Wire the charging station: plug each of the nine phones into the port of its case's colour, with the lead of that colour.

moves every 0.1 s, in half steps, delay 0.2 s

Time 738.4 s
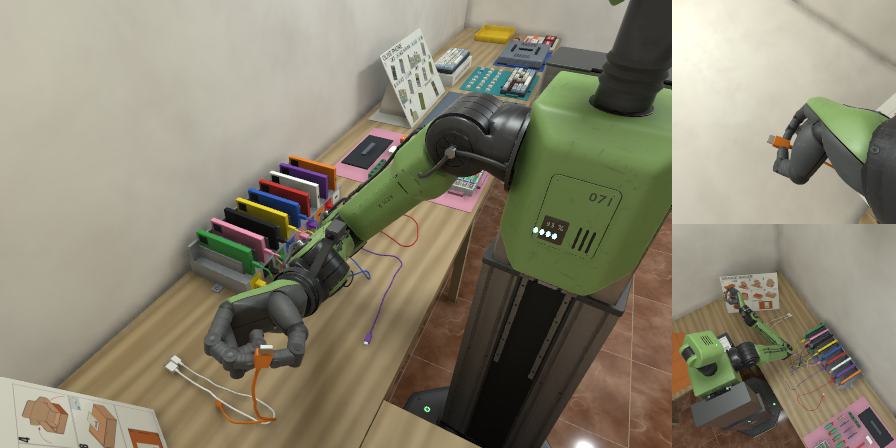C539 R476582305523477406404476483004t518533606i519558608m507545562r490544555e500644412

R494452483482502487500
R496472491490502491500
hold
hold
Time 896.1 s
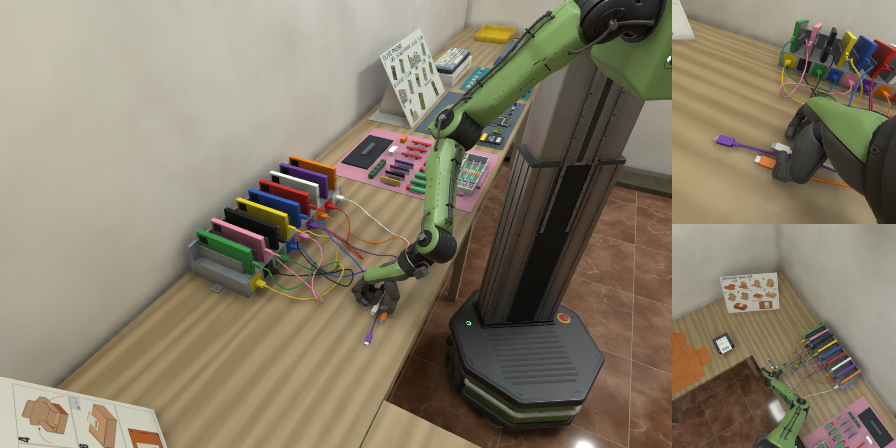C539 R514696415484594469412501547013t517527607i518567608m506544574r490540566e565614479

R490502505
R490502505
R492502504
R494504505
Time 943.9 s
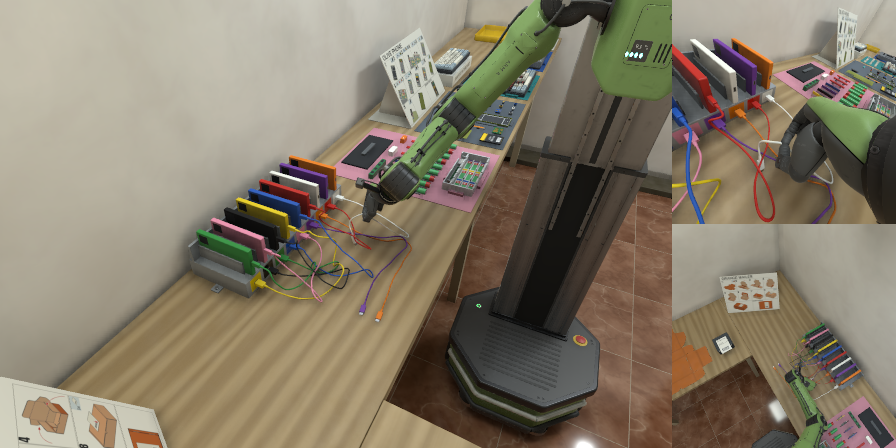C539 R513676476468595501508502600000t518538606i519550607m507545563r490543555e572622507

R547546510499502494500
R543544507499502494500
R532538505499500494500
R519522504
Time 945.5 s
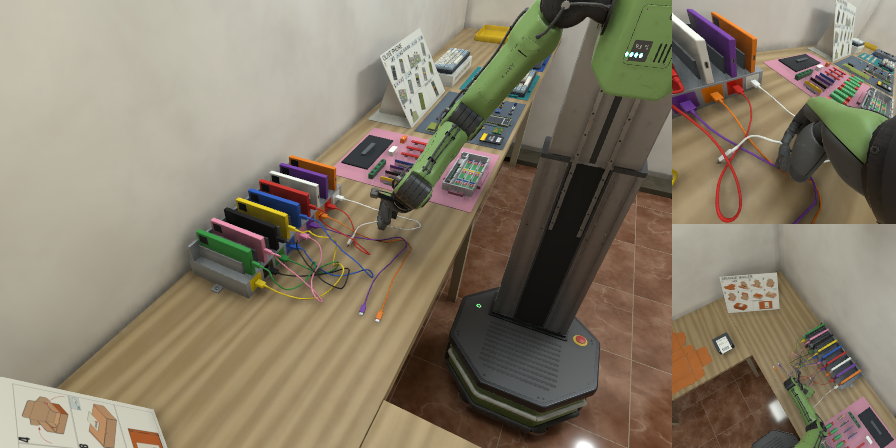C539 R522683478470596500509503600000t518538606i519550607m507545563r490543555e577624510

R502466510500494508500
R514468515498492509500
R521472520498490509500
R526480523498488509500
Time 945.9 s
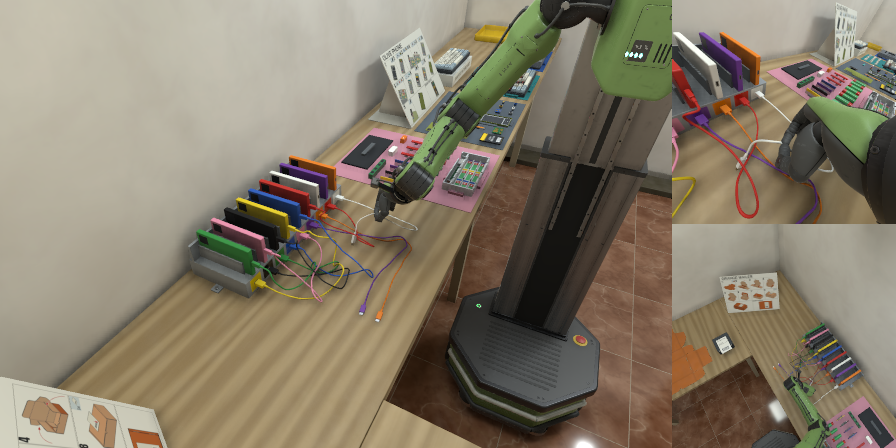C539 R521676479465594499506503600000t518538606i519550607m507545563r490543555e576623515

R528484522497490507500
R530488522497492505500
R532490521499494504500
R529494520499494502500
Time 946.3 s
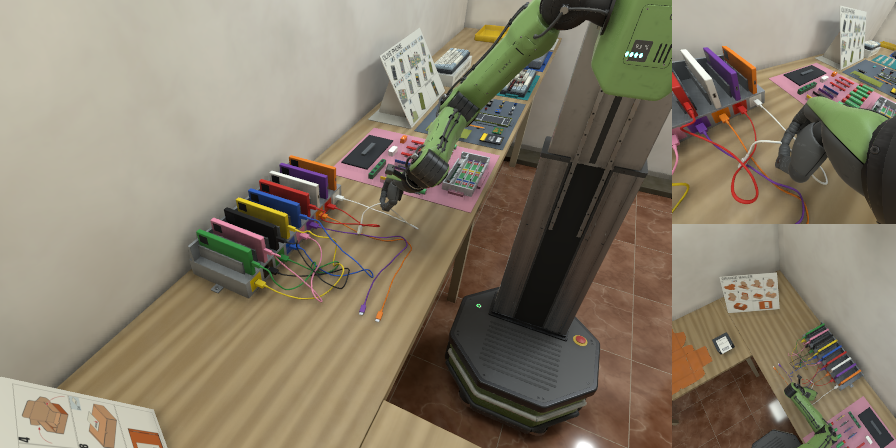C539 R526671483460592495498505600000t518538606i519550607m507545563r490543555e579621526

R526498516
R524500513500498500500
R519500512
hold
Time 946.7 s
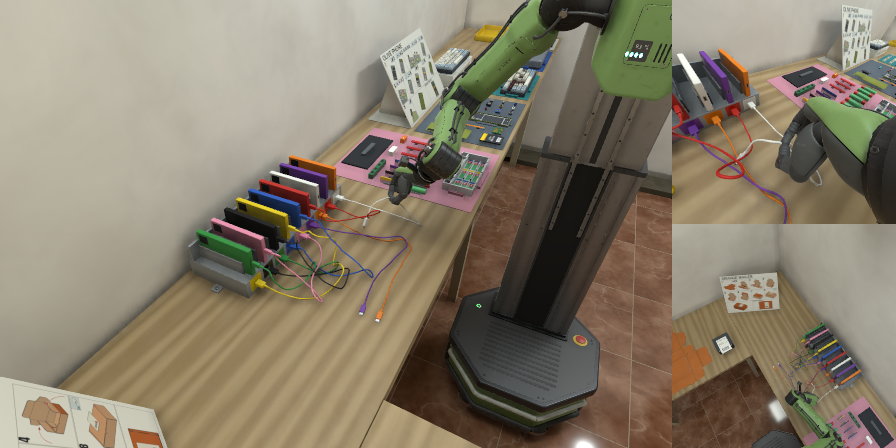C539 R532670487459591492494506600000t518538606i519550607m507545563r490543555e581620532

R504500501
hold
hold
hold
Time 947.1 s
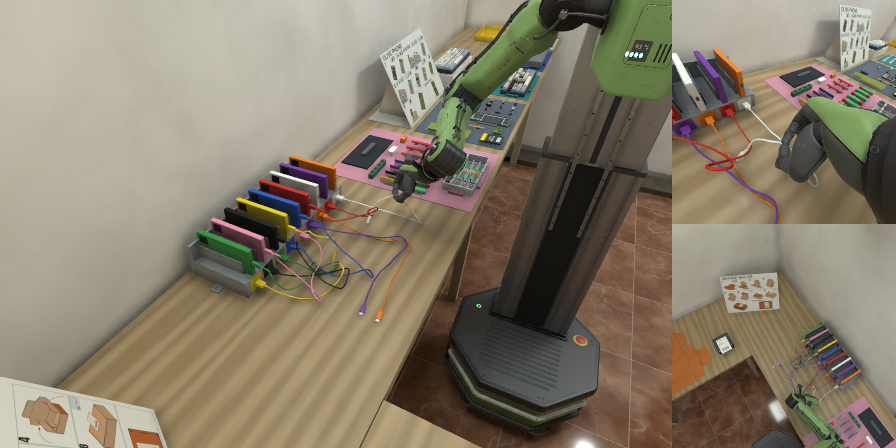C539 R534670488459591492494506600000t518538606i519550607m507545563r490543555e582619533

hold
R487504505502504501500
R472508511505510505500
R458512514507516504500
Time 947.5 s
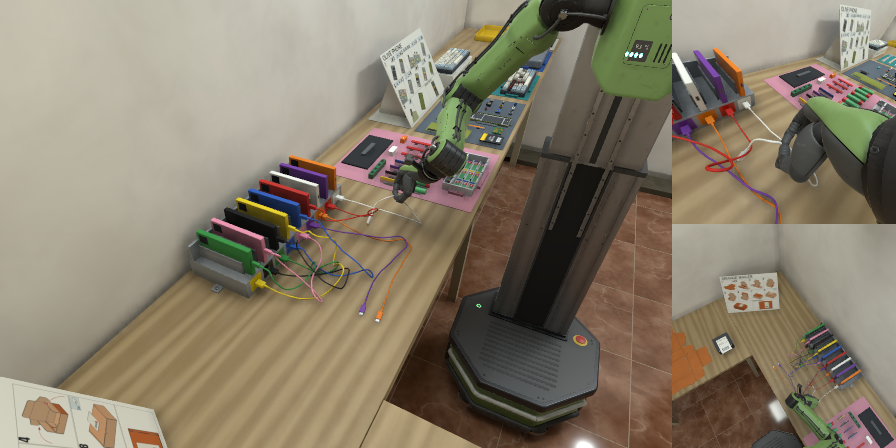C539 R533671488459591493495505600000t518538606i519550607m507545563r490543555e582619533

R454512513509518504500
R456510512507514504500
R462506513503508505500
R476504510
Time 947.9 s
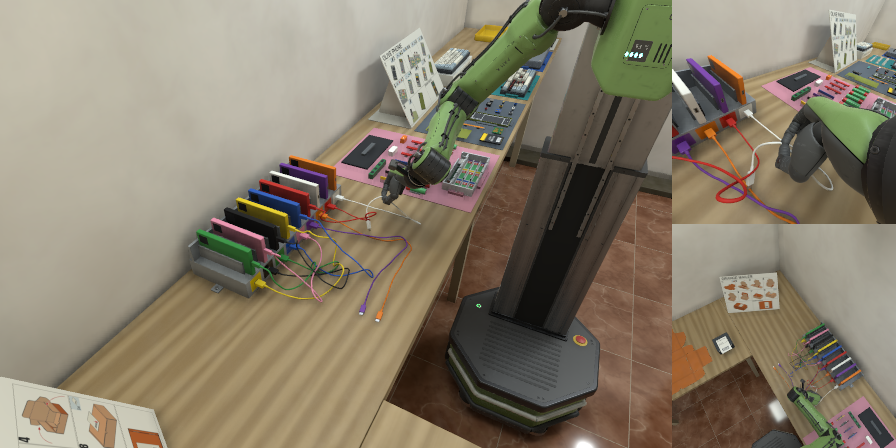C539 R524673492456590503506500600000t518538606i519550607m507545563r490543555e578620527

R491500506
R500498502500500500500
hold
R500500500
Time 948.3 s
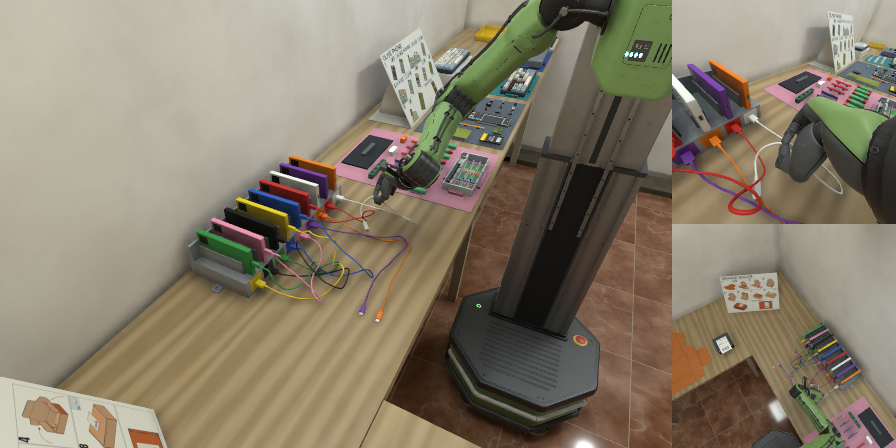C539 R521673493454589504507499600000t518538606i519550607m507545563r490543555e576619527

hold
hold
R500498500500500500500
hold
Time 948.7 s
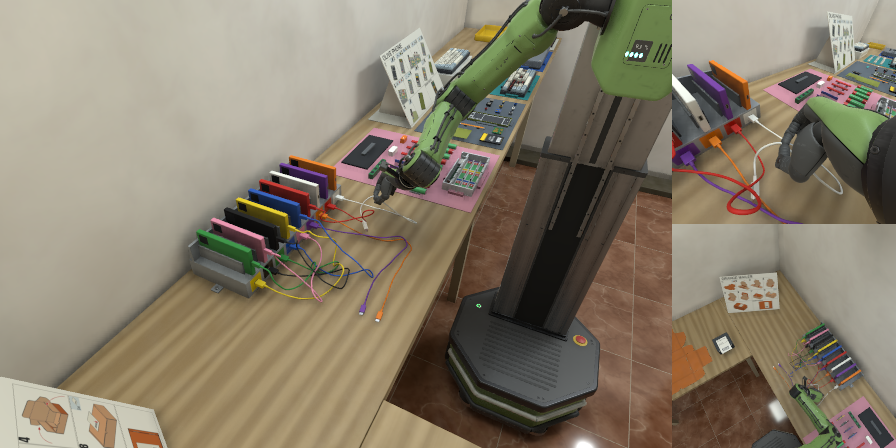C539 R521673493454589504508499600000t518538606i519550607m507545563r490543555e576619527

hold
R514498499500498500500
R528496498498496499500
R541494499497494497500
R547494499495492497500
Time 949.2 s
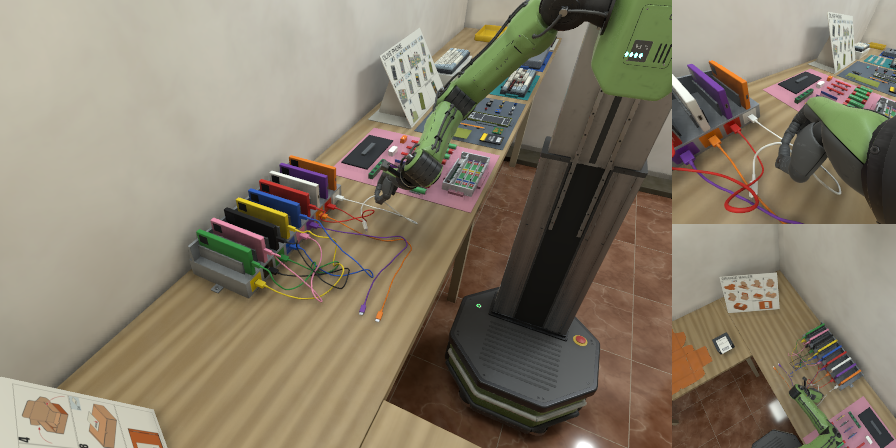C539 R524673493455589502506500600000t518538606i519550607m507545563r490543555e577619528

R549496501495490497500
R548500503495490495500
R546508504496494493500
R542516505498500492500
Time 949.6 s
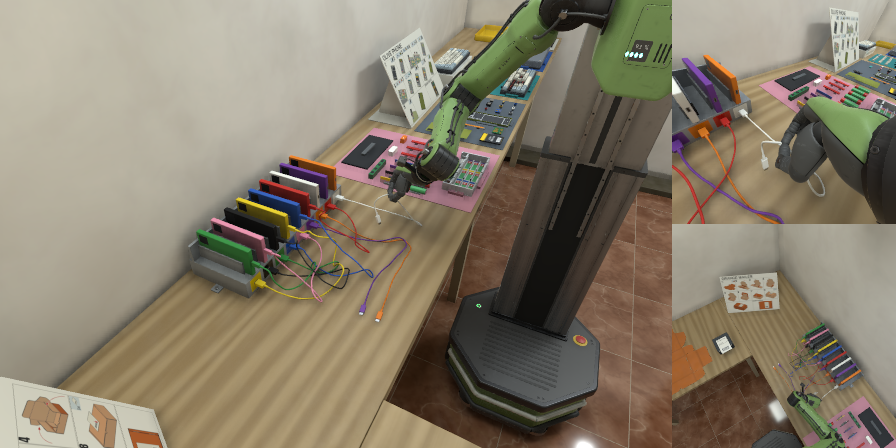C539 R533672493457590497500503600000t518538606i519550607m507545563r490543555e582619534

R536526506500506492500
R530536507502510491500
R526540506502510489500
R521542503502510491500
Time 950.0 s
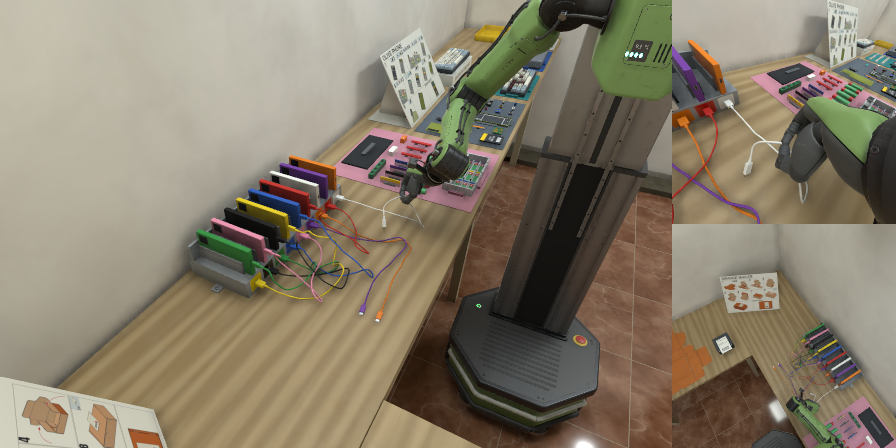C539 R542678494463593498504503600000t518538606i519550607m507545563r490543555e587621535

R517542502502508491500
R513538501500506492500
R509532502
R506526501499500496500
